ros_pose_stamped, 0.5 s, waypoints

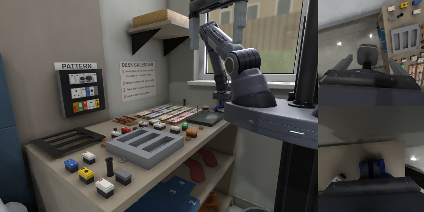R -252 -526 803, -25 -8 -97, -32 95 0, 12. L 444 -35 1147, 0 0 -100, 0 -100 0, 110. Base. Camera 777 249 1093, -53 -82 -21, -84 54 -3
right_pose: {position: {x: -0.2519, y: -0.5261, z: 0.8028}, orientation: {x: 0.159, y: -0.979, z: 0.021, w: 0.129}}
right_gripper: {position: 0.0115}
left_pose: {position: {x: 0.4439, y: -0.0346, z: 1.1471}, orientation: {x: -1.000, y: 0.000, z: 0.001, w: 0.001}}
left_gripper: {position: 0.1100}
base: {forward: 0.0000, left: 0.0000, turn_left: 0.000}

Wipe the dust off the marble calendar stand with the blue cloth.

right_pose: {position: {x: -0.2204, y: -0.5127, z: 0.8850}, orientation: {x: 0.160, y: -0.980, z: 0.020, w: 0.120}}
right_gripper: {position: 0.0064}
left_pose: {position: {x: 0.4438, y: -0.0345, z: 1.1471}, orientation: {x: -1.000, y: 0.000, z: 0.001, w: 0.001}}
base: {forward: 0.0000, left: -0.0001, turn_left: 0.000}
